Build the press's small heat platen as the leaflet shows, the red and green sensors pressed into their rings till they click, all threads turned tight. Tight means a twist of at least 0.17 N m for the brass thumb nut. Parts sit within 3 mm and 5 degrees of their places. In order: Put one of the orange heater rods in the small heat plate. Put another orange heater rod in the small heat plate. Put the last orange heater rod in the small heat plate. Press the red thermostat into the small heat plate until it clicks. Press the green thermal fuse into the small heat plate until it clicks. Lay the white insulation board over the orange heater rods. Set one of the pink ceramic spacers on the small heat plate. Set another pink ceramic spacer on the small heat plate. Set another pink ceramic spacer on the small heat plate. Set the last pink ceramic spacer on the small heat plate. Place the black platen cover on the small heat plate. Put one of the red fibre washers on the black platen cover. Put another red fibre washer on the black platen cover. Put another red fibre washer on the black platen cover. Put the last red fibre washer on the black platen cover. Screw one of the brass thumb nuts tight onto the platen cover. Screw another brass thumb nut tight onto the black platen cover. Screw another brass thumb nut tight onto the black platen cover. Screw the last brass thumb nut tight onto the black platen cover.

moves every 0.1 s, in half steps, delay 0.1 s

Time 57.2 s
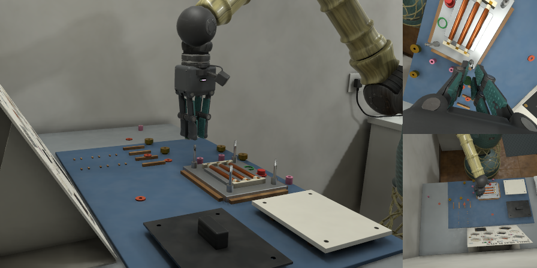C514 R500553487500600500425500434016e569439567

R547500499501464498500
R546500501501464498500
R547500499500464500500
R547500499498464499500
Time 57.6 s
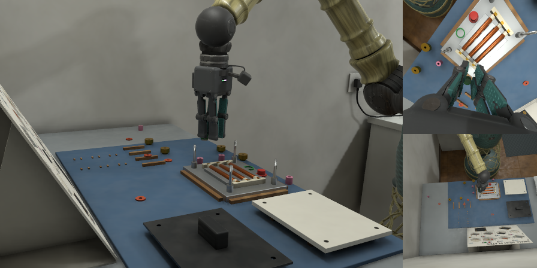C514 R510553487500600500446500416016e570437573

R546498501500464500500
R546500501501464498500
R547498499501464498500
R547500499500464500500
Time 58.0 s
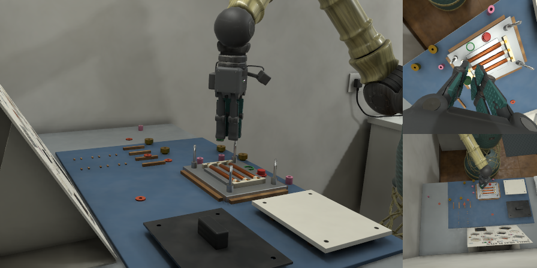C514 R519553487499600500468500405016e571436578

R546500501498464499500
R537500500499464497500
R528500500501466498500
R530510501500472500500
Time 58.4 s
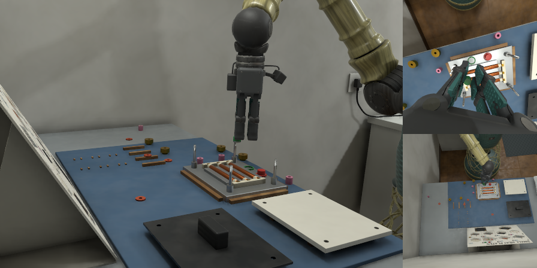C514 R528553487500600500495500400016e571437584

R535520499500480500500
R528532500500488500500
R513538498
R504526500
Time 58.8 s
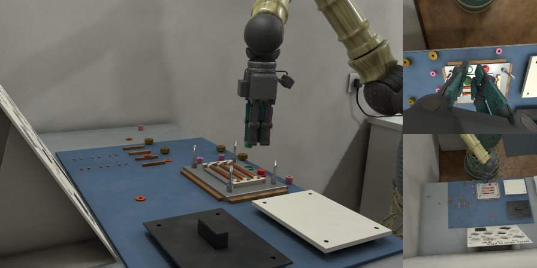C514 R536557487500600500515500401016e569438584

hold
R500498500
hold
hold
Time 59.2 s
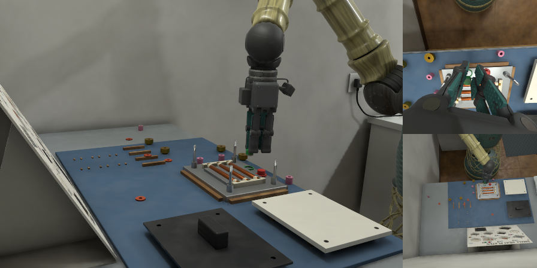C514 R536561487500600500515500401016e568438583

hold
hold
hold
hold
R503514499
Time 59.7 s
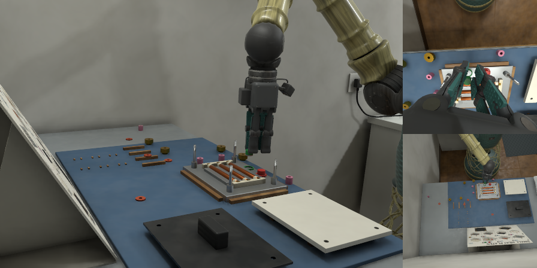C514 R536561487500600500515500401016e568438583

R503530499
R500534500
R500528500
R502518501
